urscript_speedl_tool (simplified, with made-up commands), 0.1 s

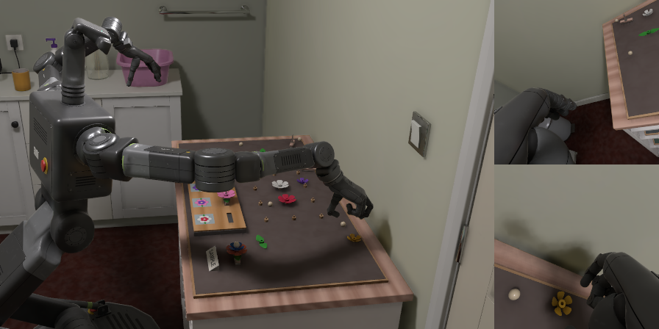R 302 815 1361, 0 100 0, 100 0 -9, 34, tips 15 13 109, 15 81 111, 6 44 74, -10 41 66, -21 40 60. L -368 629 2009, 0 100 0, -84 0 -54, 96, tips 15 12 123, 21 -106 124, 4 -106 125, -13 -107 122, -28 -104 102. Base. Camera 893, 1 43 90, 100 -2 0

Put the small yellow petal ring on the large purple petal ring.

right: speedl(in_tool([-0.013, 0.021, 0.116, 0.04, 0.00, 0.05]), a=5)
right: rq_move(165)
right: set_thumb([0.000, 0.000, 0.000])
right: set_index([0.000, 0.000, 0.000])
right: set_middle([0.000, 0.000, 0.000])
right: set_ring([0.000, 0.000, 0.000])
right: set_little([0.000, 0.000, 0.000])
left: speedl(in_tool([0.000, 0.000, 0.000, 0.00, 0.00, 0.00]), a=5)
left: rq_move(0)
left: set_thumb([0.000, 0.000, 0.000])
left: set_index([0.000, 0.000, 0.000])
left: set_middle([0.000, 0.000, 0.000])
left: set_ring([0.000, 0.000, 0.000])
left: set_little([0.000, 0.000, 0.000])
set_base([0.000, 0.000, 0.00])
